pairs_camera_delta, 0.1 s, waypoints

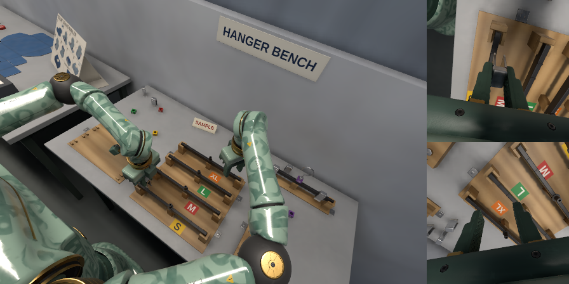R 65 94 641, -14 64 76, -88 27 -39, 42. L -234 133 673, -14 62 77, 52 -61 59, 17. Base. Camera 751, 14 -63 -76

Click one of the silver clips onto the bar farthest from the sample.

R: position x=-1 y=+0 z=+0 rotation rx=+0.3 ry=-0.1 rz=+0.0 | L: position x=+3 y=+14 z=-3 rotation rx=-0.3 ry=+0.7 rz=+0.4 grip=-9 | base forward=+0 left=+0 turn_left=+0.0
